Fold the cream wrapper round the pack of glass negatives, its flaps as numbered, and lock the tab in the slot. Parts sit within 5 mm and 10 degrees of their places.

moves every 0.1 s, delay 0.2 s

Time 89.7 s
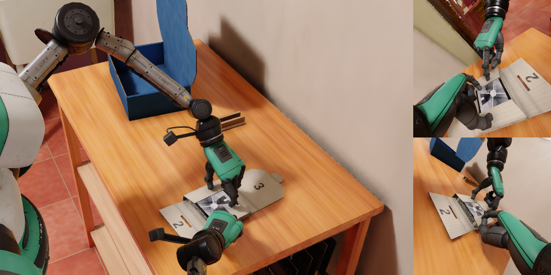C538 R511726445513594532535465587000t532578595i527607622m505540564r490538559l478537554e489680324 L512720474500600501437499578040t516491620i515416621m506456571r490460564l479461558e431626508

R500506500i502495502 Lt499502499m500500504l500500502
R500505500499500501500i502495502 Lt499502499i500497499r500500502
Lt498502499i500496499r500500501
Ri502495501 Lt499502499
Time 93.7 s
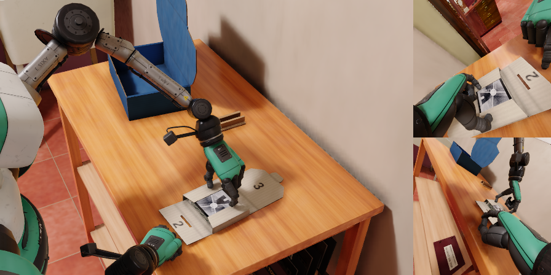C538 R477730435511596526536471589000t532578595i529609621m505540564r490538559l478537554e483687317 L512720475500600501437500578043t515493618i515414619m506456574r490460566l478461559e431627509

hold
R502500501 Li499501501
R502501502
R502501502
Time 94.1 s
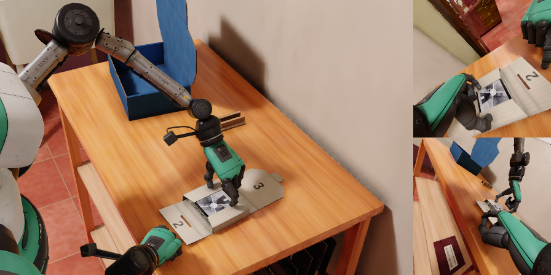C538 R477730435511596526536471589000t532578595i529609621m505540564r490538559l478537554e483687317 L512720475500600501437500578043t515493618i515414619m506456574r490460566l478461559e431627508

hold
hold
R505499503501500500500 Li500501500
R508497507502500500500 L499510501
R511488509504499499500
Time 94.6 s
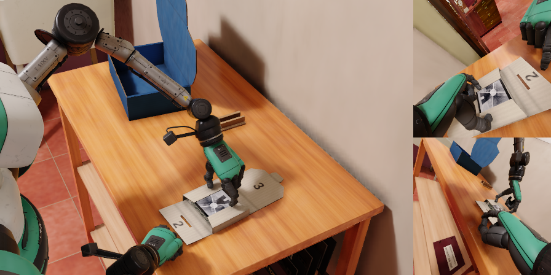C538 R478730435511596526536471589000t532578595i529609621m505540564r490538559l478537554e483687317 L512720475500600500437500578043t515493618i515414619m506456574r490460566l478461559e431627509

R514478511505500498500
R520473515505500498500 Lt501500501
R525475519 Li500500501
R526484519498502501500e515485521
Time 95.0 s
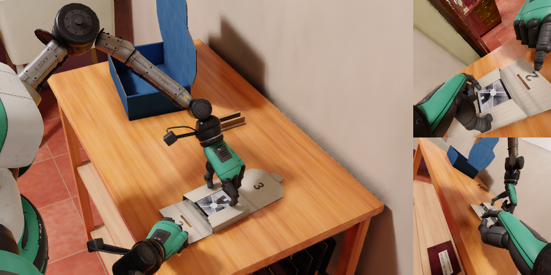C538 R482725438513594531535466587000t532578595i529609621m505540564r490538559l478537554e484686318 L512720475500600501437500578043t515493618i515415619m506456574r490460566l478461559e431627508

R523491518493504503500
R521496514490504504500 L498510502t501500500
R521497508490502504500 Li500499500
R521502496492499504500
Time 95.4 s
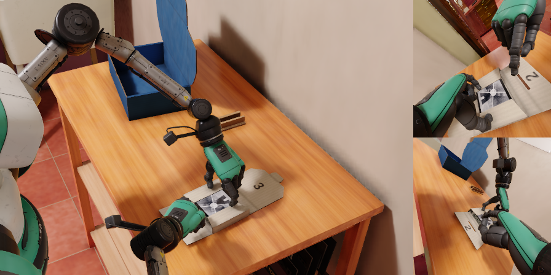C538 R491718445513595529538469587000t532578595i529609621m505540564r490538559l478537554e489680326 L512720475500600501437500578042t515493619i515415619m506456574r490460566l478461559e431627508

R522507484495495503500
R521510474497493501500
R518510472500493500500
R513512480506494498500
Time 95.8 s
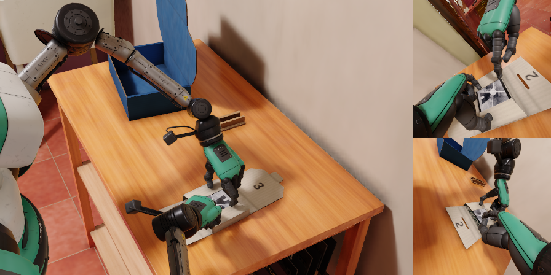C538 R499719444508598518538481591000t532578595i529609621m505540564r490538559l478537554e492675328 L512720475500600501437500578042t515492618i515414619m506456574r490460566l478461559e431627509

R508515489512495496500
R506515496513496496500
R508511501512497497500
R509507505508498498500
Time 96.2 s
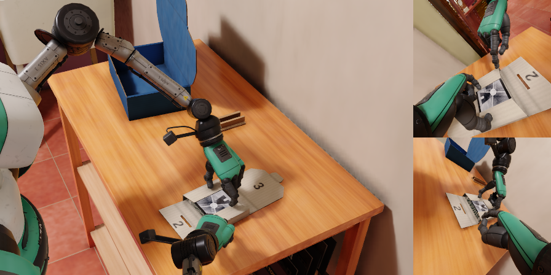C538 R505723436509596526529473592000t532578595i529609621m505540564r490538559l478537554e488676317 L512720475500600501437500578042t515492618i515414619m506456574r490460566l478461559e431627509

R508506505504500499500 Lt501501500
R505507504502500499500 Li500501501
R502508502501500500500 Lt501502500
R501508501i500499501
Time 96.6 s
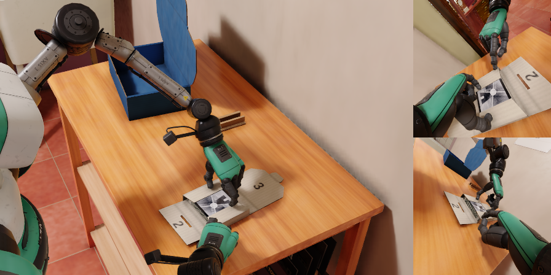C538 R508726437511592538525461589000t532578595i529610621m505540564r490538559l478537554e485679315 L512720475500600501437500578042t515492618i515414619m506456574r490460566l478461559e431627509

R501508501
R501508501i500498501 Lt502500501
R501508501i500496502 Li501499501
Li501498501
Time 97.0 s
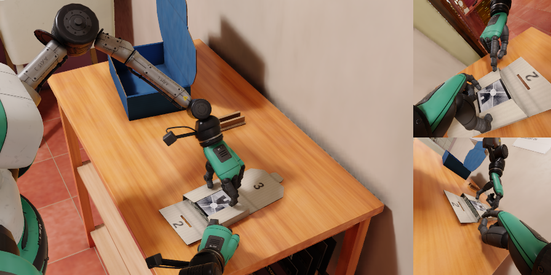C538 R508728437512591540524458588000t532578595i529612620m505540564r490538559l478537554e485681315 L512720475501600500437500578042t515493617i515415619m506456574r490460566l478461559e431627509

hold
Ri499493503 Li501497500
hold
R502505501 Lt502501500i501496500
R502498501i499492503e504492502
R499490500496501501500 Lt501501500
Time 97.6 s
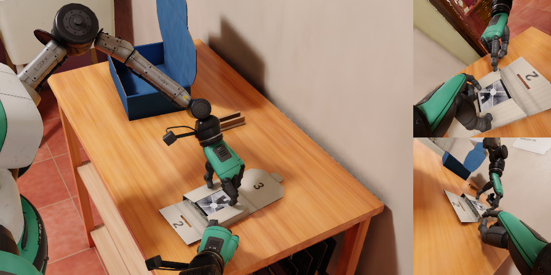C538 R508728437512590541524457587000t532578595i530614620m505540564r490538559l478537554e484681314 L512720475501600501437500578041t515492618i515415619m506456574r490460566l478461559e431627509

R486485498494504502500i498492503 Li500497501
R472484495493507502500i499496501
R463490494494506502500i500502499 Li499497501
R461497494496504501500i501505498
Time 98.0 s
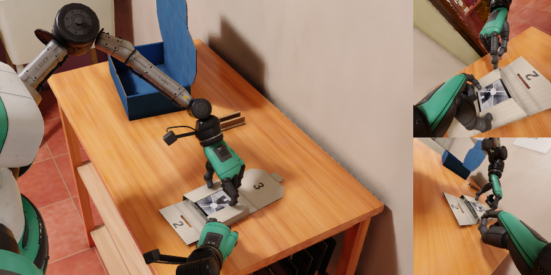C538 R506725437511592537527461588000t532578595i528606623m505540564r490538559l478537554e485679314 L512720476501600500437500578042t516492617i516414619m506456574r490460566l478461559e431627509

R460502496497503501500
R461506498497502501500e496512503 Lt500500501
R467515503497501501500e498514508
R476523507
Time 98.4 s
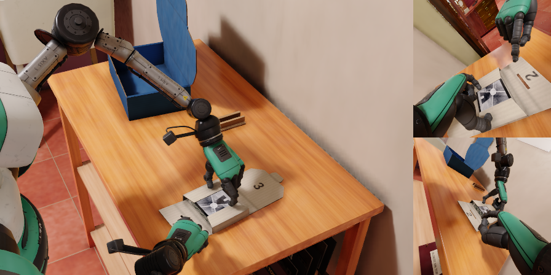C538 R489722434512594530534467588000t532578595i529609622m505540564r490538559l478537554e482684312 L512720475501600500437500578041t515492617i515414619m506456574r490460566l478461559e430627509

R486521506
R497514503
R504507503501500500500 Lt500501500
R507504505502500500500 Li500496501
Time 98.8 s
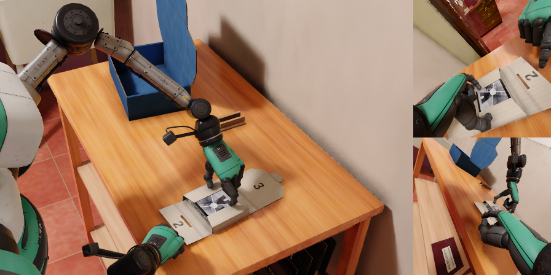C538 R478730435512595528535470589000t532578595i529609621m505540564r490538559l478537554e480690316 L512720475501600500437500578041t515491618i515414619m506456574r490460566l478461559e430627509

R507501505502500500500
R505498504502500500500
R505496503502500499500
R506493503502500499500
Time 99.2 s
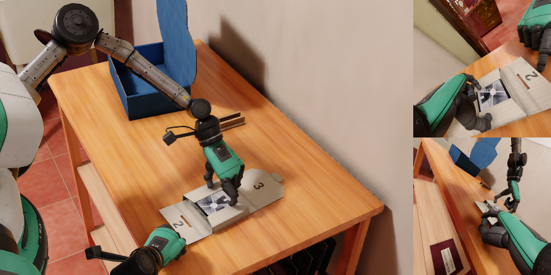C538 R480731436512595530535468588000t532578595i529610621m505540564r490538559l478537554e480692316 L512720475501600500437501578041t515491617i515414619m506456574r490460566l478461559e430627509

R509489506502500499500i499502499
R512486508502501499500i498504499
R510489506
R507496503
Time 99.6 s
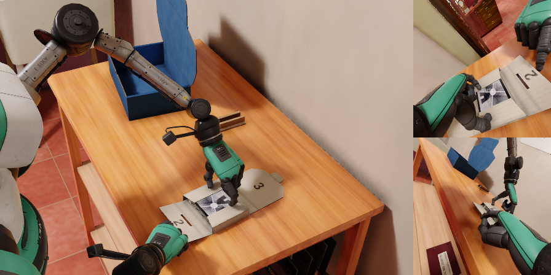C538 R481728438513593533534464587000t532578595i530606622m505540564r490538559l478537554e480691316 L512720475501600500437501578041t514491617i515414619m506456574r490460566l478461559e430627509

Ri498506498 Lt503501501
R503500502i498505498 Li501499501
Ri498505498 Li501500501
Lt504502501
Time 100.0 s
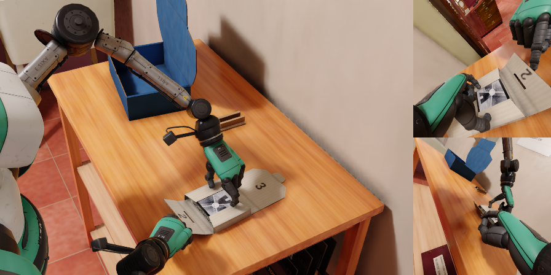C538 R483725439514593534534463587000t532578595i529609622m505540564r490538559l478537554e481690317 L512720475501600500437501578042t513491617i514411619m506456574r490460566l478461559e430628509

Li501501501
hold
R505497503 Li501502501
R516490511500501500500 Lt504503501
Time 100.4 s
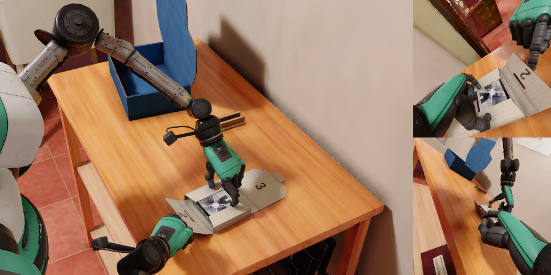C538 R484725439514593534534463587000t532578595i528610621m505540564r490538559l478537554e481690317 L512720475501600500437501578042t513491617i515412619m506456574r490460566l478461559e430627509

R524484518499502501500e515488519 Li501502501
R524483519495504502500 Li501503501
R520485516492505504500 L497510501t505503500
R519491512490504505500i500502499 Li501503500
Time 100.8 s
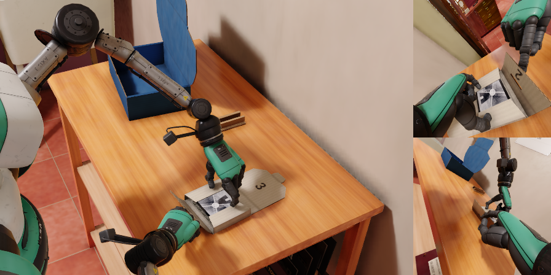C538 R489722443514593533535464586000t532578595i528611621m505540564r490538559l478537554e484688321 L512720475501600500437501578042t514491618i515412619m506456574r490460566l478461559e430627509

R520497504491501505500
R522503491493498503500 Lt504501500
R524508479495495502500 Lt504502501
R522511472497494501500i497500499 Lt504501501
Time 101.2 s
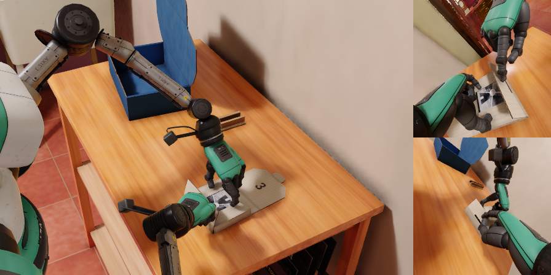C538 R496717448510597521540477589000t532578595i530611621m505540564r490538559l478537554e490682331 L513720475502600500437501578043t515492617i515413619m506456574r490460566l478461559e431628509

R518514473501494500500i496499500 Li501504501
R513517481507495498500
R509518489512496496500i495496502
R509517495512498496500i495496502 Lt503501500i501505500
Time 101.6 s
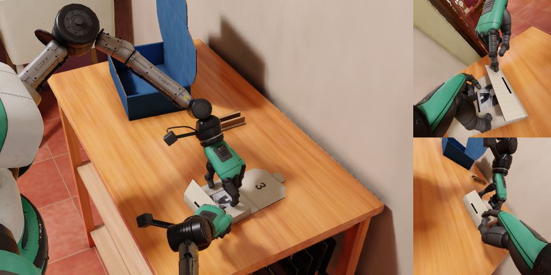C538 R504720438507598519532479592000t532578595i531613619m505540564r490538559l478537554e489678322 L512720475501600500437501578043t515492617i515412619m506456574r490460566l478461559e431627509

R510514500509499497500i495495503
R511511503505500498500i494495503
R508511504502501500500i495496502
R506512502i494494502 Lt502501501
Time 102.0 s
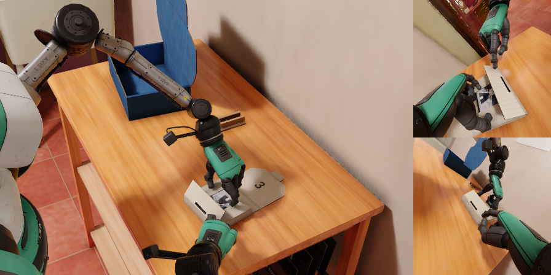C538 R507724437511592537525462589000t532578595i531614619m505540564r490538559l478537554e484682314 L512720475501600500437501578041t515491617i515414619m506456574r490460566l478461559e431627509

R503513500
R502513499i496493503
R501512499
Li500500501
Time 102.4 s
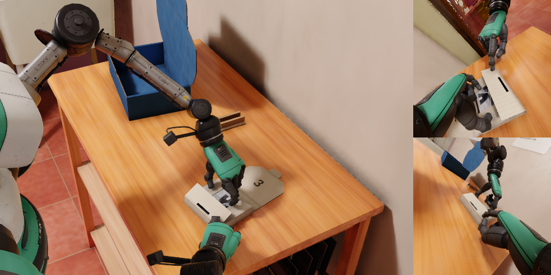C538 R509727438512591540525458587000t532578595i528614619m505540564r490538559l478537554e483684315 L512721475501600500437500578040t515491617i515416619m506456574r490460566l478461559e431627509

R502510499i498490504
Ri498489504 Lt501501500
Ri498488504 Li500499501
Ri498487505 Li501499501
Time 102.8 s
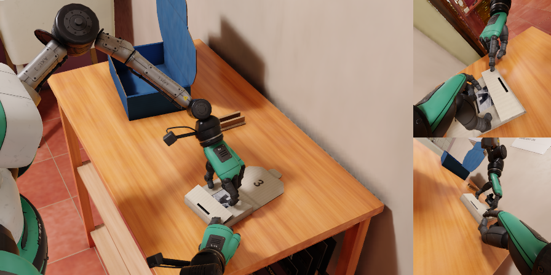C538 R509727438512590541525457587000t532578595i528616619m505540564r490538559l478537554e483685315 L512720475501600500437500578040t515491617i515416619m506456574r490460566l478461559e431627509

Lt501500500i501498501
R502506500494501501500i498487505e506494505 Lt501500501
R504497501488500503500i498485505e514482511 L498510501i501498501
R506490502483499505500i498484505 L498511501i501497501
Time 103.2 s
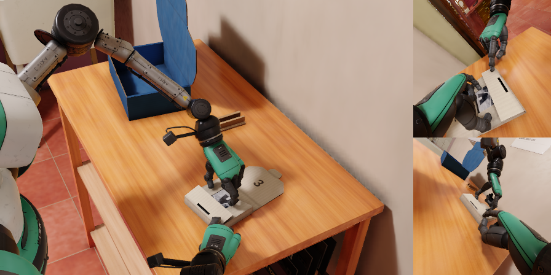C538 R509727438512590541525457587000t532578595i528615619m505540564r490538559l478537554e483685315 L512721475501600500437501578040t515491617i515416619m506456574r490460566l478461559e431628509

R507489501482498505500i498485505
R507493500484498504500 Li501497501
R507498499489498503500 Li501497501
R507504499496498502500
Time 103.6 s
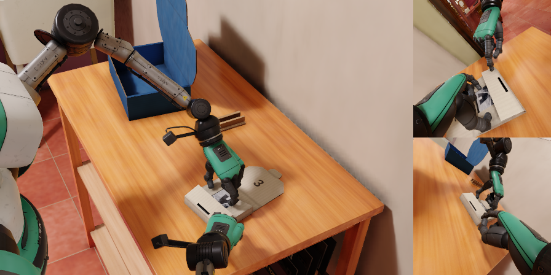C538 R510723438508596526525473593000t532578595i529606622m505540564r490538559l478537554e489676320 L512721475501600500437501577040t515490617i515415619m506456574r490460566l478461559e430627509

R506512498503498500500i497493502
R505518497508498498500 Li500496501
R504522497511499497500i497495501 Li501496501
R503522498510499498500i497495501 L499511500t500501500
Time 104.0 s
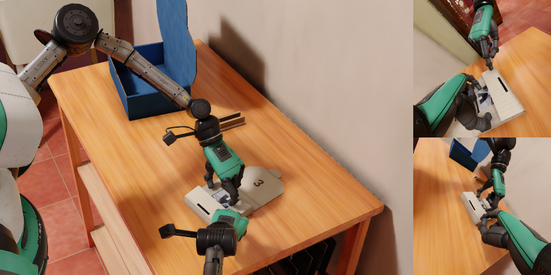C538 R512722438505598521521478595000t532578595i529603624m505540564r490538559l478537554e490674322 L512721475501600500437501577040t515490617i515415619m506456574r490460566l478461559e430627509

R502519499506500499500i497496501
R502516500502500500500i497498501
R502514500499500500500i497498501 Lt500501501i501495501
R503513500
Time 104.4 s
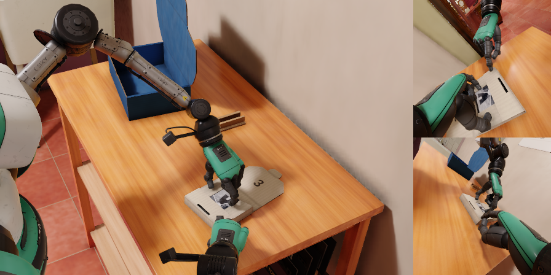C538 R512726438508592538518461590000t532578595i529607622m505540564r490538559l478537554e487679317 L512721475501600500437501577040t514491617i515415619m506456574r490460566l478461559e431628509

Ri498497501 Li501494501
R502512501496501501500i498497501
hold
hold
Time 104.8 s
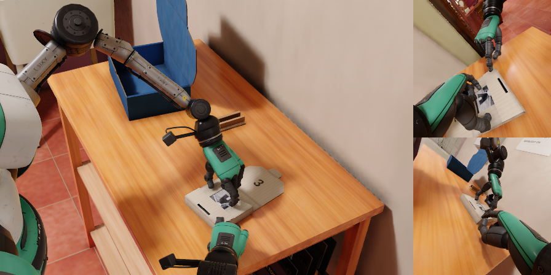C538 R512727438508591541517459589000t532578595i528609621m505540564r490538559l478537554e486679317 L512721475501600500437501577041t514491617i515413619m506456574r490460566l478461559e431628509

Li501499501
Ri499495502
Lt502500500i501501501
L498509501
L498501501t503501501i501502502
L500493501500498502500t502498497i500506496
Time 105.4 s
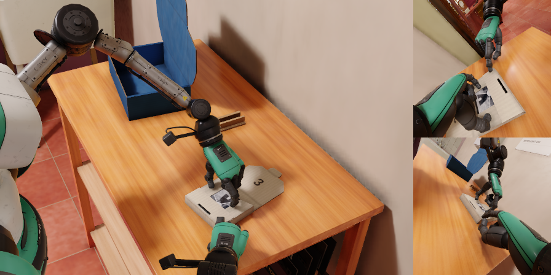C538 R512727438509591541518458589000t532578595i528611621m505540564r490538559l478537554e486680317 L512720475502600500437501578043t513491617i515411619m506456574r490460566l478461559e431628509

Ri499494503 L509490502501492502500t501495493i500507493e501490494
L517491502502485502500t500496493i500505493e507491490
Ri500490504 L520496504502481502500t501496493i501504492e510492488
Ri500488504 L520499507502481502500t501498498i500502498e511494488
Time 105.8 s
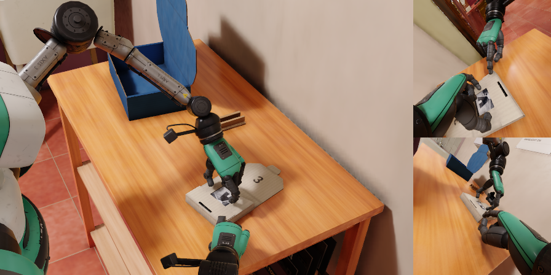C538 R513728439508591540518459589000t532578595i528615619m505540564r490538559l478537554e486680317 L513718476500600500433500575037t515489614i515417615m506456574r490460566l478461559e430625508

Ri500487505 L521501509501481501500t500499500i500501500m500500498r500500499e510498491
R499508499i500487505 L521502510501481501500t500498498i500502498m500501500r500500501e509504495
L520502510500481502500t500498499i500502499m500500499r500500499e509509498
L520502511500481502500i500501499m500500498l501500499e506511501
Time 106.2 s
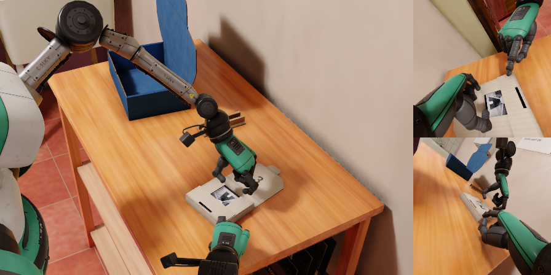C538 R513727439508591540518459589000t532578595i529614620m505540564r490538559l478537554e486680317 L521717478496600502416496554032t516485609i516420611m506456574r490460565l478461559e434623504

L519502512500483501500t500499500r500499498l501500498e506511501
Ri499487504 L512502508500490500500m500500498r500499498e504507500
Ri499486505 L504501503500496500500
Ri499485505 Lm500500499r500500499l500500499
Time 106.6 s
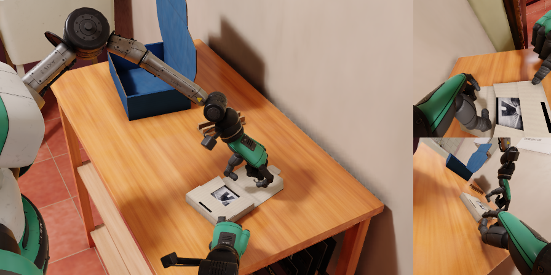C538 R513727439508591540518459589000t532578595i529614620m505540564r490538559l478537554e486680317 L529718483493600500405493530029t515483608i516422609m506456572r490460564l479461558e438628504

Ri499484505 Lt500501499i500500498m500500503r500500502l500500502
Ri499483505
Ri499482505 Li500500499
Lr500500501l500500501
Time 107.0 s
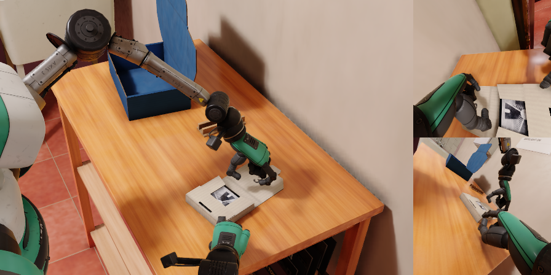C538 R513727439508591540518459589000t532578595i529613620m505540564r490538559l478537554e486680317 L530718484493600500404493527029t516483607i516423608m506456571r490459563l479461557e438628503

L501501500
Ri499483504
Ri499483504 L501501500
Ri499483504
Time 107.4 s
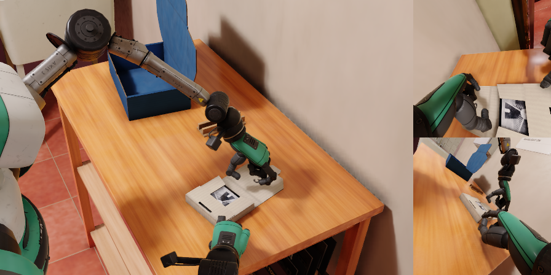C538 R513727439508591540518459589000t532578595i529611621m505540564r490538559l478537554e486680317 L530718484493600500404493527029t516484607i516422607m506456574r490459566l479461559e438628503

hold
Ri498483505
Ri497482505
hold
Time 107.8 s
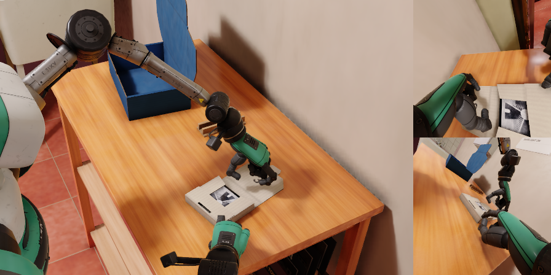C538 R513727439508591540518459589000t532578595i530610621m505540564r490538559l478537554e486680317 L530718484493600500404493527029t516484607i516422607m506456574r490459566l479461560e438628503

Ri497483505 L487498502498502496500
L465494505496505489500
L448490506493507485500
L443490505492507484500
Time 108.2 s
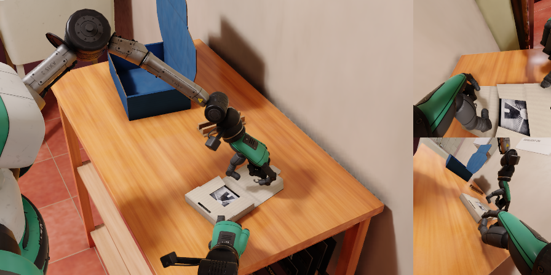C538 R513727439508591541518459589000t532578595i529610621m505540564r490538559l478537554e486680317 L528718484495600499404495528029t516484607i516422607m506456574r490459566l479461560e436627505

L446491504493507485500
L451492503494507486500
L458493503494506487500
L469495502495505491500e434562514
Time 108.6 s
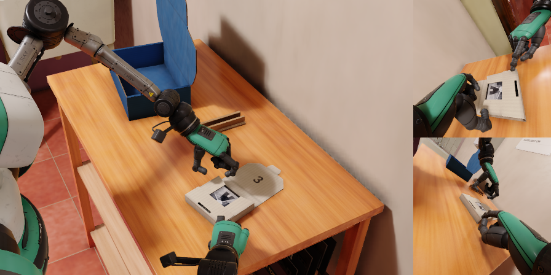C538 R513727439508591541518459589000t532578595i528610621m505540564r490538559l478537554e486680317 L507713485518598490409520536029t516484607i516422607m506456574r490459566l479461560e408629519

L479497494496505494500e452572504
L484498496497504495500e459582493
L485498500497503496500e466575485
L484498505498502496500e470553482
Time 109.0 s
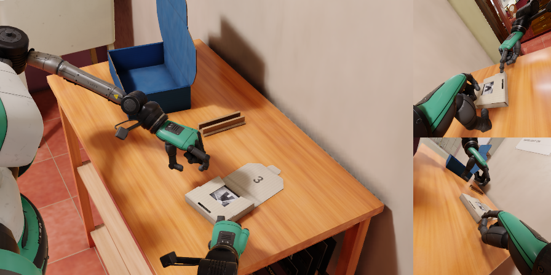C538 R513727439509591540518459589000t532578595i529609622m505540564r490538559l478537554e486680317 L494710485532593482416536541029t516484607i516422607m506456574r490459566l479461560e381653525

L484497502498502495500e475533483
L480497501497502494500e473530479
L478496501497503493500
L483497502498503495500
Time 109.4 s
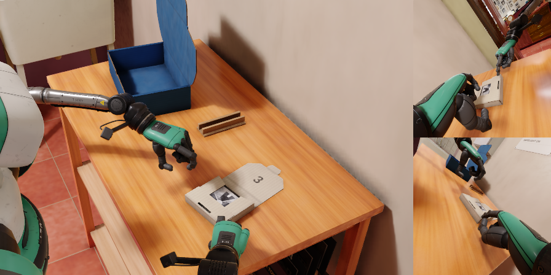C538 R513727439508591541518459589000t532578595i529610622m505540564r490538559l478537554e486680317 L487709485538590479420543542029t516484607i516422607m506456574r490459566l479461560e368677518

hold
Ri498484504
hold
hold
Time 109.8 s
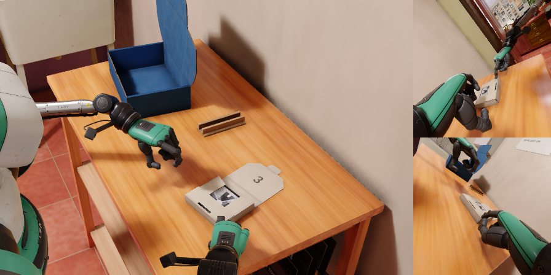C538 R513727439509591540518459589000t532578595i529610622m505540564r490538559l478537554e486680317 L480708486544587475425550544029t516484607i516422607m506456574r490459566l479461560e360687510

hold
L501500500499500500500
L503499501499499499500
L507496502498499497500
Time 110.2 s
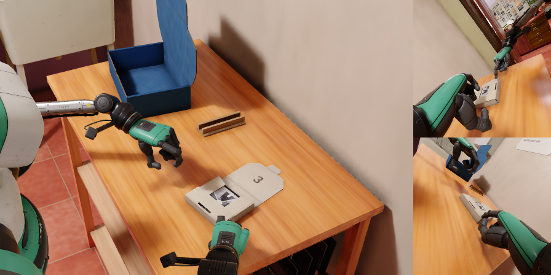C538 R513727439508591541518459589000t532578595i529610621m505540564r490538559l478537554e486680317 L480708486543587475425550544029t516484607i516422607m506456574r490459566l479461560e360686511

L512492504496498494500
L517489507494496491500
L522485510493494488500e508511498
L527482514492493486500e510511499
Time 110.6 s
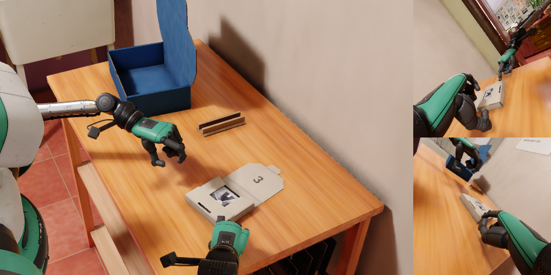C538 R513727439508591541518459589000t532578595i529610621m505540564r490538559l478537554e486680317 L483705487549583473428556540029t516484607i516422607m506456574r490459566l479461560e361688510

L531480518491490484500e514514498
L534478523489488483500e516517496
L536478528488485483500e520518496
L538480532488483484500e524518496
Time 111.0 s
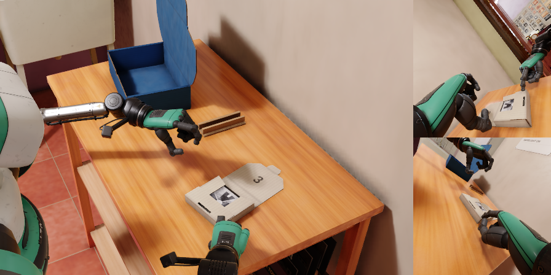C538 R513727439508591541518459589000t532578595i529610621m505540564r490538559l478537554e486680317 L495697493568567471438574524029t516484607i516422607m506456574r490459566l479461560e365693510

L540485536488480486500e528519495
L542490538488478489500e532518495
L543497537488478494500
L544505534488478499500
